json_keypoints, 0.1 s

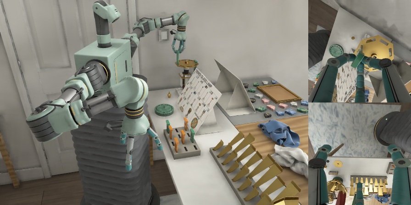R 336 -450 373, 0 0 -100, 0 100 0, 142, tips 0 -82 147, 71 41 147, -71 41 147. L 247 691 357, -9 -2 -100, 5 100 -2, 10, tips 0 12 144, 18 -9 147, -8 -1 144. Base. Camera 612 -1128 969, -26 83 -49, 96 28 -3
{"right": {"points": [335.5, -450.3, 492.6, 335.5, -531.3, 372.6, 336.0, -369.2, 372.7], "thumb": [0.0, -81.8, 146.7], "index": [70.8, 40.8, 146.7], "middle": [-70.7, 40.8, 146.7]}, "left": {"points": [257.0, 693.1, 476.7, 247.5, 706.2, 356.8, 246.1, 675.9, 357.4], "thumb": [0.0, 12.2, 144.1], "index": [17.6, -9.0, 147.0], "middle": [-7.5, -1.3, 143.9]}, "base": [0.0, 0.0, 0.000]}

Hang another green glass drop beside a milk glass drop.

{"right": {"points": [335.3, -450.8, 492.6, 335.3, -531.6, 372.4, 335.8, -369.5, 372.7], "index": [70.7, 40.8, 146.8]}, "left": {"points": [256.9, 692.9, 471.2, 247.2, 700.7, 351.5, 246.3, 680.8, 351.9], "thumb": [0.0, 8.0, 141.8], "index": [0.8, 0.2, 138.0], "middle": [2.6, -4.2, 140.5]}, "base": [0.0, 0.1, 0.000]}
